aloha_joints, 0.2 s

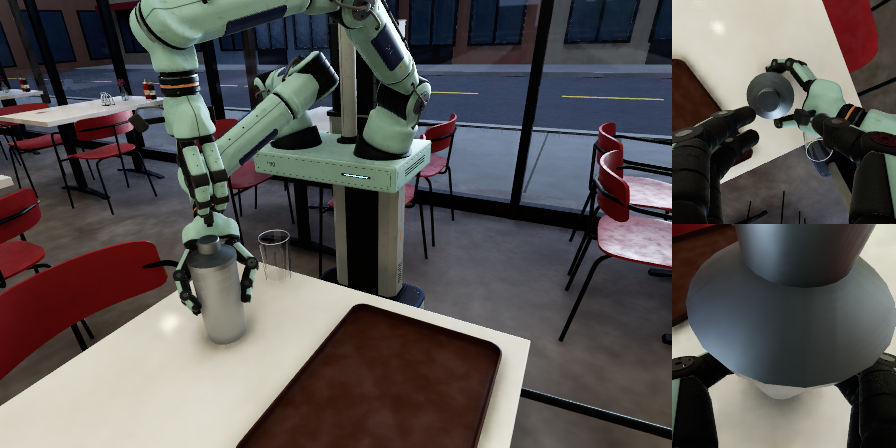R joints -57 94 -70 93 114 71 -35, 741 119 837, 52 54 -66, 72 -70 0, 70, tips 0 -47 176, 15 43 178, -15 47 178. L joints -12 51 8 59 -54 93 61, 718 101 1039, 0 0 -100, -44 -90 0, 63, tips 0 44 177, 15 -42 178, -15 -42 178. Torso joints 518. Camera 1180 653 1299, -77 -46 -44, -50 87 -4
[-0.205, 0.899, 0.140, 1.021, -0.940, 1.627, 1.057, 0.41, 0.000, 0.044, 0.177, 0.015, -0.042, 0.178, -0.015, -0.042, 0.178, -0.997, 1.645, -1.226, 1.616, 1.997, 1.231, -0.614, 0.46, 0.000, -0.047, 0.176, 0.015, 0.043, 0.178, -0.015, 0.047, 0.178, 0.518]

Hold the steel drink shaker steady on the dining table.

[-0.204, 0.899, 0.140, 1.021, -0.940, 1.628, 1.057, 0.42, 0.000, 0.044, 0.177, 0.015, -0.042, 0.178, -0.015, -0.042, 0.178, -0.994, 1.648, -1.225, 1.611, 2.000, 1.232, -0.615, 0.36, 0.000, -0.029, 0.173, 0.015, 0.031, 0.176, -0.015, 0.031, 0.176, 0.518]
